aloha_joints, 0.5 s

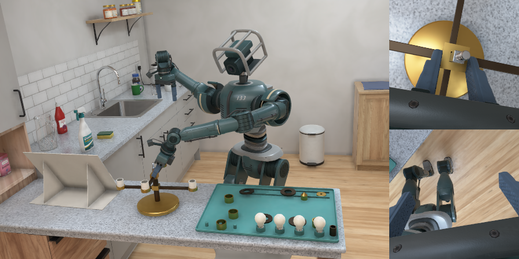R joints 154 55 -115 108 -48 107 -128, 330 -261 437, 0 0 -100, 0 -100 0, 110. L joints 95 10 -105 64 -75 49 -5, 610 -54 173, 27 -45 -85, -83 -55 2, 32. Torso joints 426. Base. Camera 1594 1310 920, -64 -70 -32, -72 69 -9
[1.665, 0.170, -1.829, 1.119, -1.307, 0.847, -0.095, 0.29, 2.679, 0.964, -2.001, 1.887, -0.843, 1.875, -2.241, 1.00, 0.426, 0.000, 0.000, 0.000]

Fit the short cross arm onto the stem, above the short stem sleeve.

[1.664, 0.170, -1.830, 1.119, -1.308, 0.845, -0.095, 0.41, 2.679, 0.965, -2.001, 1.887, -0.843, 1.875, -2.241, 1.00, 0.426, 0.000, 0.000, 0.000]
